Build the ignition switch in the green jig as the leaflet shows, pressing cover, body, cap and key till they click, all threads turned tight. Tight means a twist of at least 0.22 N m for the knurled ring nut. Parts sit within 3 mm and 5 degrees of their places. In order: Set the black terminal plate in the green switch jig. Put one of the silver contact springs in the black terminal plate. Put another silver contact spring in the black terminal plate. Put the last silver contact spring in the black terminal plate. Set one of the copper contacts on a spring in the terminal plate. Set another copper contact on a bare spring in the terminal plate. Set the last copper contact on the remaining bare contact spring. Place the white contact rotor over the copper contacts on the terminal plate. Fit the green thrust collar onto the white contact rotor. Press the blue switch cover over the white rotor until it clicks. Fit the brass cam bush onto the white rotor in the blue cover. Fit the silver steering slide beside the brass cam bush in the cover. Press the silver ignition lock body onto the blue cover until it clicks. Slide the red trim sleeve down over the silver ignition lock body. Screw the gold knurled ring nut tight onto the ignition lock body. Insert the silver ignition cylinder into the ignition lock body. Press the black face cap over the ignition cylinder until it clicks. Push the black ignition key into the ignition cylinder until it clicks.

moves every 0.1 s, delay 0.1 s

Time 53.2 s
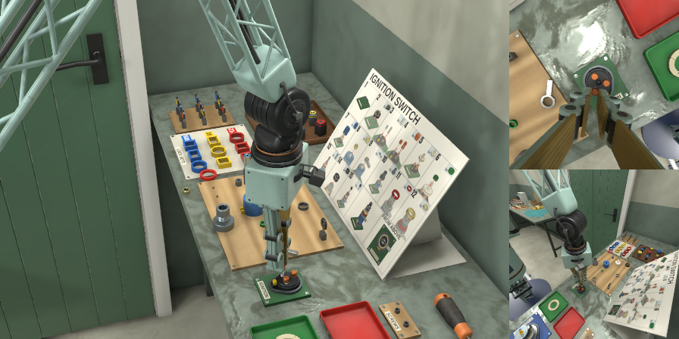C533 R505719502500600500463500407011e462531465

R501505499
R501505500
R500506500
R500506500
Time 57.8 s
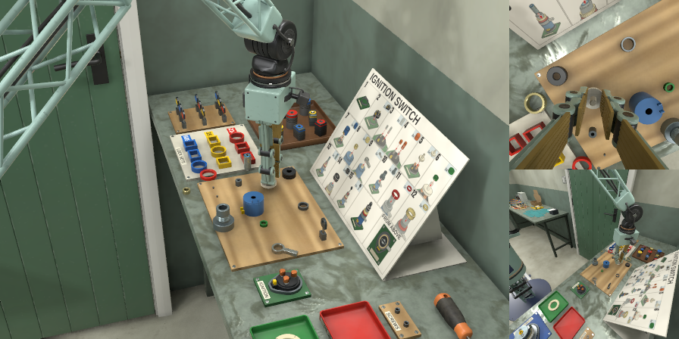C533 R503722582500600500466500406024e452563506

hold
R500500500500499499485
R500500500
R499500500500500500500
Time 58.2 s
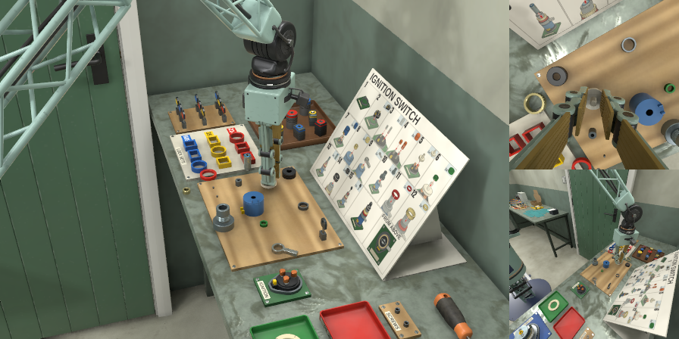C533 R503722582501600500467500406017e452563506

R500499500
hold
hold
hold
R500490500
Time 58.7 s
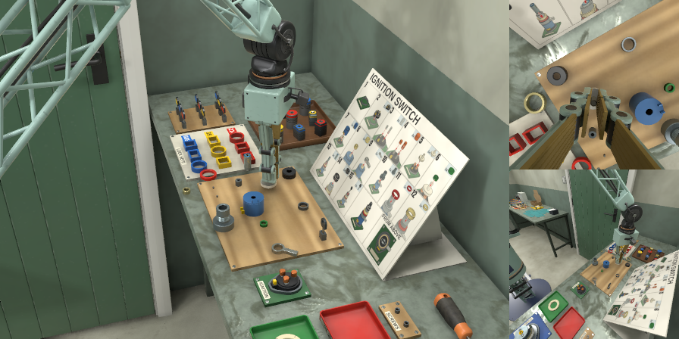C533 R503722582500600500466500406010e452563506

R500479497
R502470483
R505471466
R507478450
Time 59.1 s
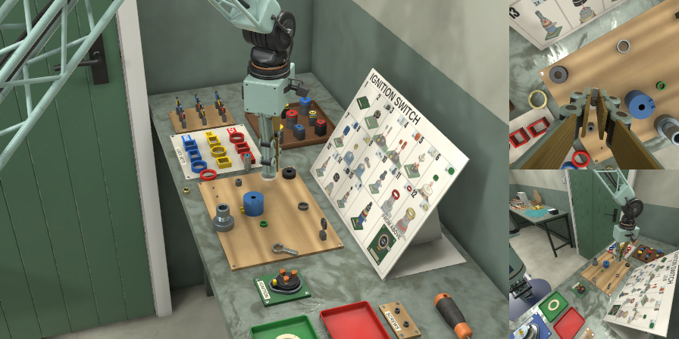C533 R503713577501600500466500406010e450552499

R508487441500499501500
R509495437499499501500
R509497436
R508499437
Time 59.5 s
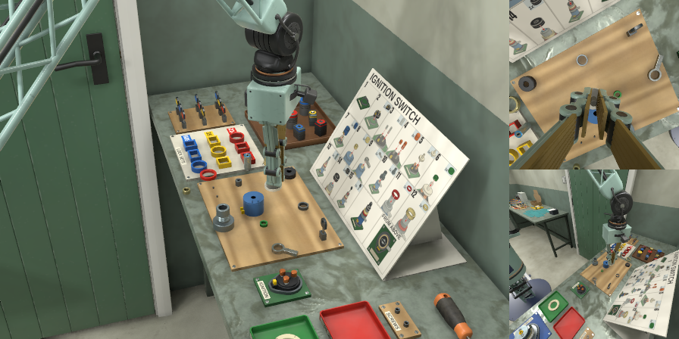C533 R506708552501600502467502406010e453538484

R508500436498499501500
R509500436
R509501437
R508502440497499500500
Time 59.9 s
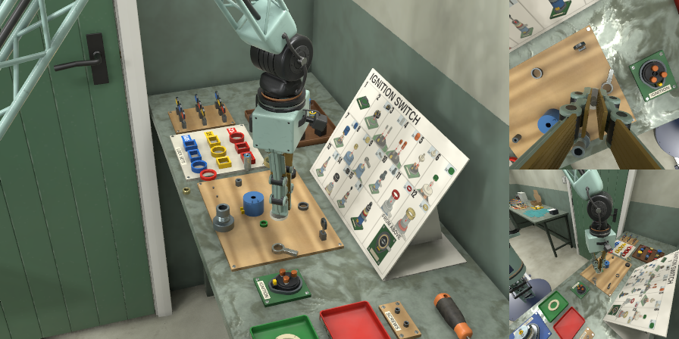C533 R508707525501600503468503405010e457529469

R508504444
R506506453
R505510464
R503511479
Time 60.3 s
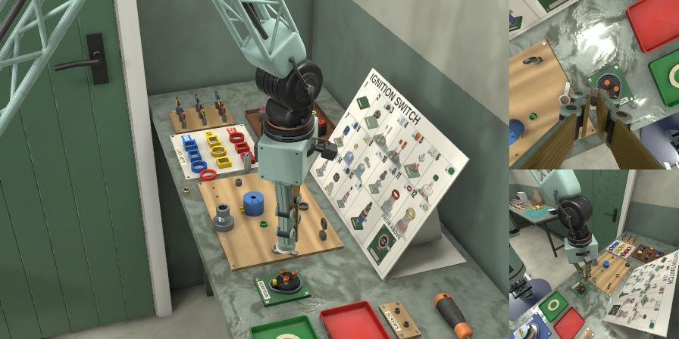C533 R511709502501600502469502405010e461526459

R502511490
R501508496
hold
R500501500
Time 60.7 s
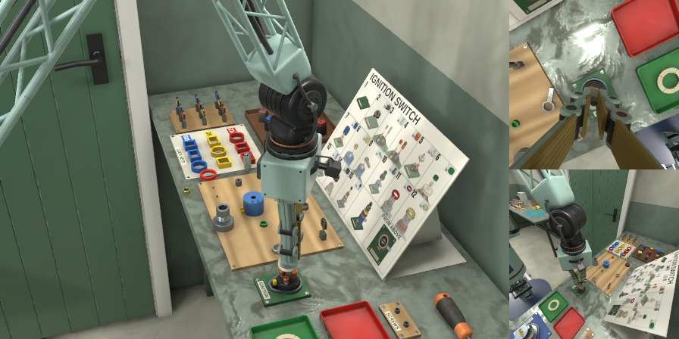C533 R511713498500600501469501405010e463528459

hold
hold
hold
R500504500
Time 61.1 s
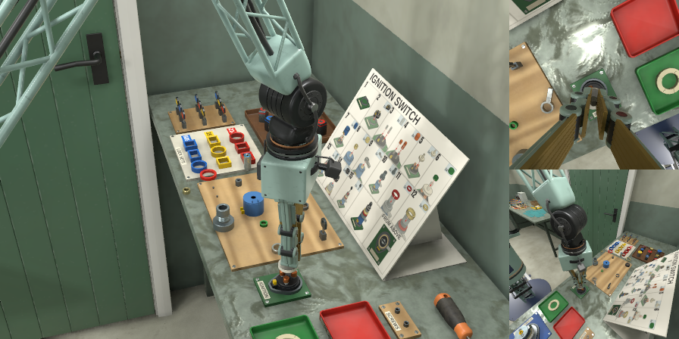C533 R511713498500600500469500405010e463528460

R499508500500500501500
R499509500
R500507500
R500505500
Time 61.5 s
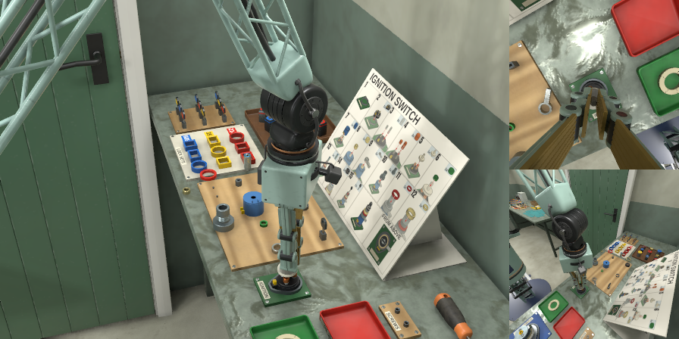C533 R511716498500600500469500405010e464530461

R500505500
hold
hold
hold
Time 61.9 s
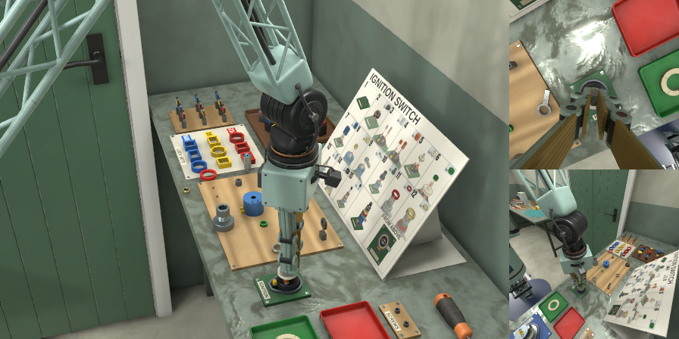C533 R511718498500600500469500405010e465531462

R500500499500500500507
hold
hold
hold
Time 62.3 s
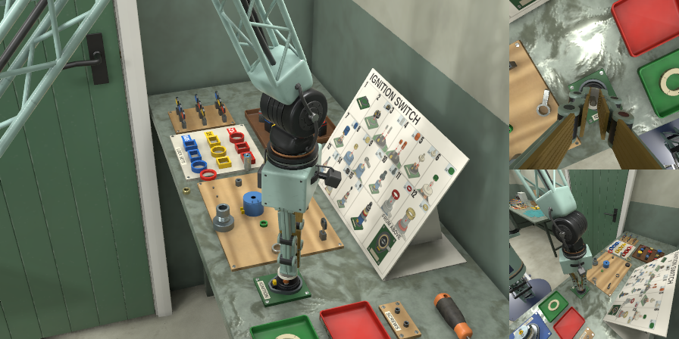C533 R511718498500600500469500405017e465531461

hold
hold
R500490500
R500480503
R496473514
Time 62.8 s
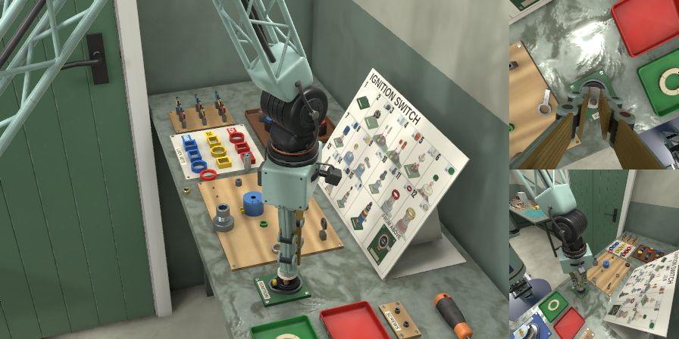C533 R511714498500600500469500405017e463528460

R492476530500500500513
R488486546
R485497557500501500500
R484506562
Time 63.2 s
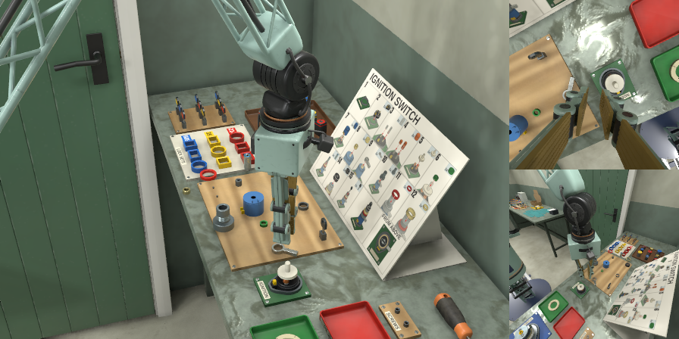C533 R507707516500600500468500405030e456528468

R483510561500501500500
R485516556501501500500
R486523549502501500500
R490528536
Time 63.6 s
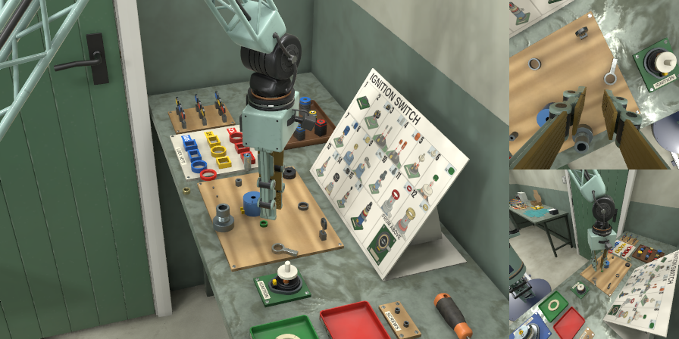C533 R501713540500600498467498406030e453538484

R494528523
R498524511
R500516504
R500509500
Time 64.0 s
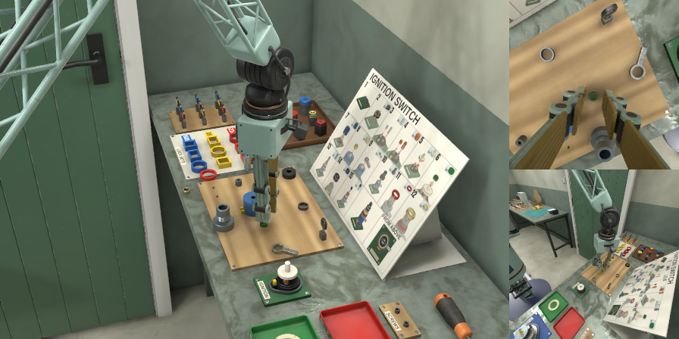C533 R500723547500600499467499406030e454546490

R500504499
R500501500501501500500
hold
R500500500
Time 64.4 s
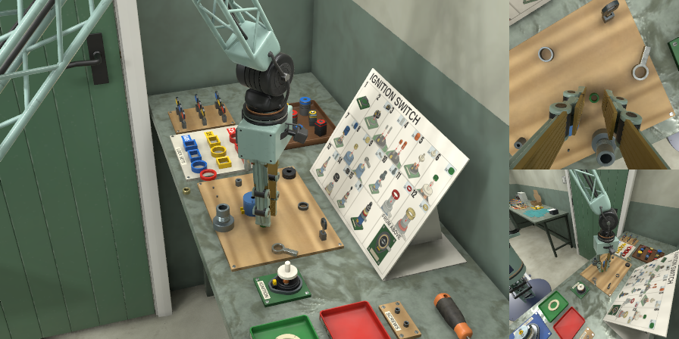C533 R500724547500600500466500406030e455546490

hold
R500501500
R500503499
R500506499
R500508499
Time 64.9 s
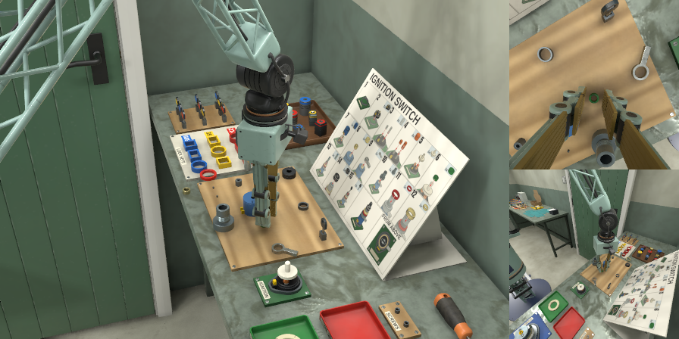C533 R500725546500600500466500406030e455547491

R500508500
R500507500
R500505500
R500502500500499499500
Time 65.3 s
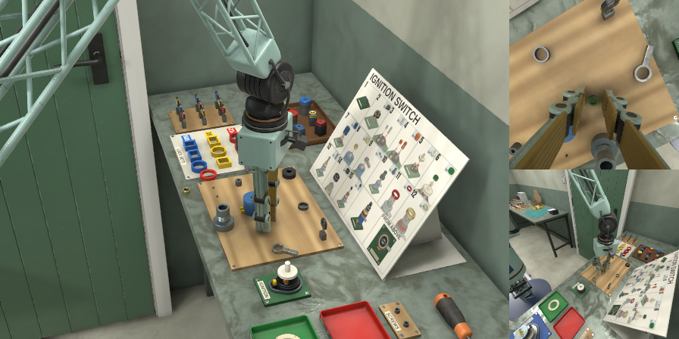C533 R500728546500600500466500406030e456549492

hold
R500500500500500500500
R500500500500500500485
R500500500500500500500
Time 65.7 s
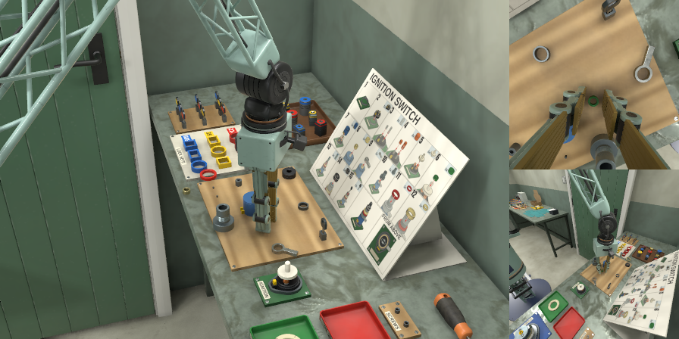C533 R500728546500600500466500406030e456549492

hold
hold
hold
hold
R500491500
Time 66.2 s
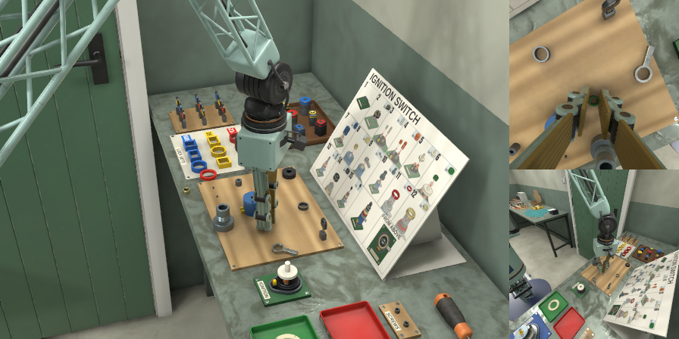C533 R500728546500600500466500406017e456548492

R501481498
R503469490
R506465479
R510469463500499501500
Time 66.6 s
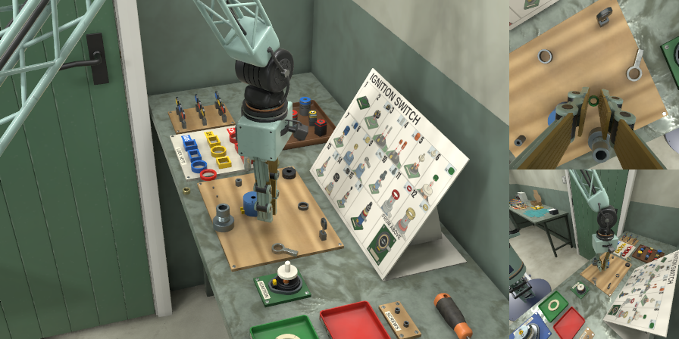C533 R501717542501600500466501406017e453540485

R514478452
R516488445499499501500
R515492443
R515496446
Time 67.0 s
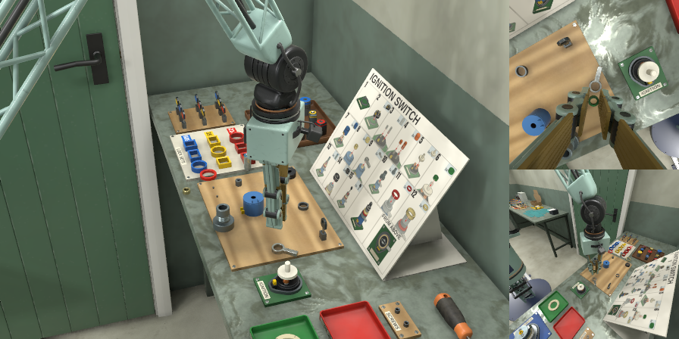C533 R506710520500600501468501405017e456530470

R514499451498499500500
R511501460
R508503468
R506505479
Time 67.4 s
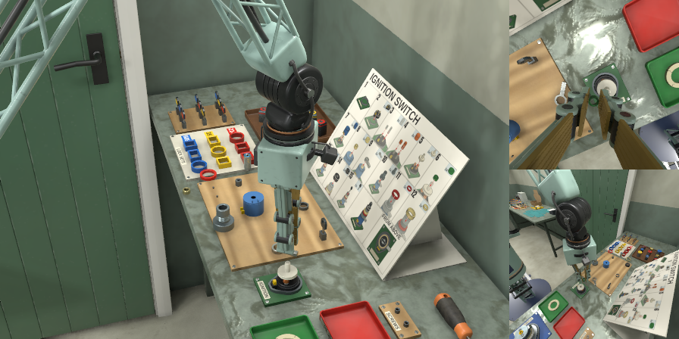C533 R510710501500600501469501405017e460526460

R504506488
R502505495
hold
R499501500
